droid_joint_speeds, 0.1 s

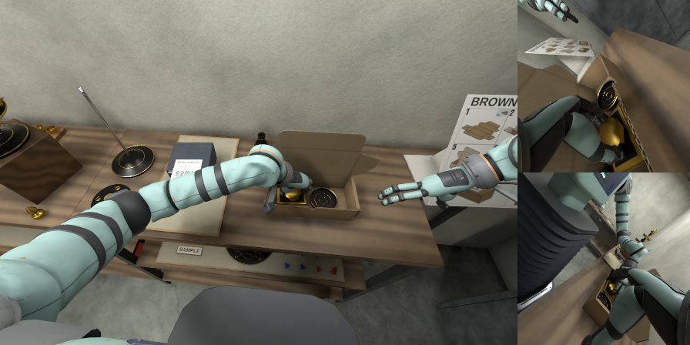R joints 32 86 -39 108 151 -77 -58, 363 -297 141, -2 14 -99, -8 99 14, 81, tips 13 -31 89, 18 110 90, 3 111 91. L joints 47 21 -55 97 60 -74 15, 440 -54 33, 20 7 -98, -30 95 0, 45, tips 13 -9 105, 18 -66 105, 3 -67 106. Torso joints 307. Base. Head 6 50. Camera 102 6 577, 59 7 -81, 10 -99 -1

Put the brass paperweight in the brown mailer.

[0.01, -0.02, -0.01, -0.02, 0.00, -0.02, 0.01, 0.00, 0.000, 0.000, 0.000, 0.000, 0.000, 0.000, 0.000, 0.000, 0.000, -0.03, -0.03, -0.02, -0.07, -0.05, 0.07, -0.05, 0.62, 0.000, 0.000, 0.000, 0.000, 0.000, 0.000, 0.000, 0.000, 0.000, 0.000, 0.000, 0.000, 0.00, 0.00, 0.00]
